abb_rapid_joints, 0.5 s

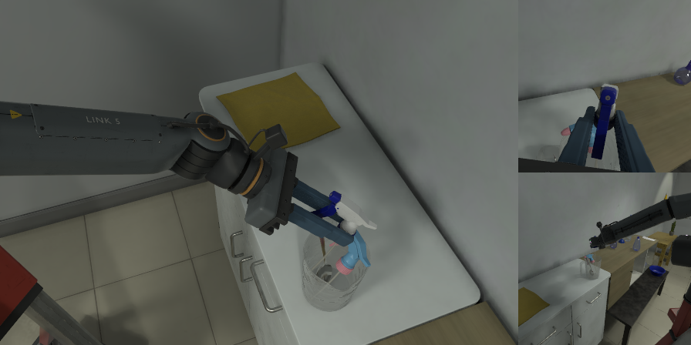R joints -56 7 115 -77 35 98, 554 448 241, 82 21 -54, 27 -96 4, 29. Torso joints 548. Camera 594 41 869, -27 56 -78, 90 43 0
MoveAbsJ [-56.1,7.3,114.6,-77.5,35.2,97.8], vmax, fine, tool0;
g_MoveTo 29.4;
Set_torso [548.4];

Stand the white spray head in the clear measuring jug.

MoveAbsJ [-56.2,12.0,120.0,-91.7,34.4,115.2], vmax, fine, tool0;
g_MoveTo 1.0;
